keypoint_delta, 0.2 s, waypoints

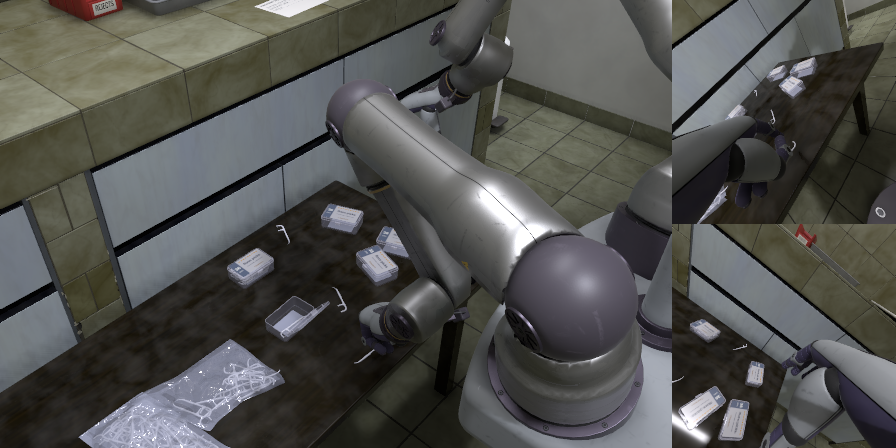R 155 672 1084, 0 100 0, -73 0 68, 106, tips 16 -12 136, 28 115 137, 6 116 138, -18 116 134. L 89 888 737, 2 100 -5, 40 -5 -92, 0, tips 36 -85 104, 29 -124 133, 5 -28 84, -11 -25 77. Camera 941, 0 62 78, 100 0 0

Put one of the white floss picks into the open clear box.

L500500500t499507508i500501500m500500500r500500500
